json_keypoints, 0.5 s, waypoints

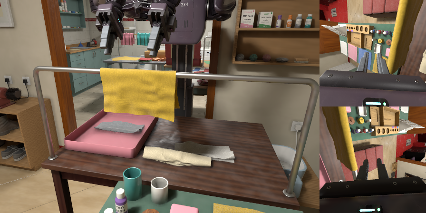R 758 -118 446, 67 8 -74, 74 0 67, 20. L 759 29 445, 66 -9 -74, -74 0 -67, 20. Base. Camera 1380 200 510, -91 -22 -35, -24 97 0
{"right": {"points": [677.4, -127.7, 534.8, 742.8, -117.9, 432.6, 772.8, -117.9, 459.7]}, "left": {"points": [678.8, 39.5, 533.5, 743.7, 28.8, 431.2, 773.4, 28.7, 457.9]}, "base": [0.0, 0.0, 0.000]}

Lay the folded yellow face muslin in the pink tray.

{"right": {"points": [597.1, -194.2, 515.9, 658.5, -146.5, 422.3, 689.5, -156.7, 446.2]}, "left": {"points": [596.9, 120.6, 515.7, 658.6, 72.5, 422.6, 689.2, 82.6, 446.2]}, "base": [0.2, 0.0, 0.000]}
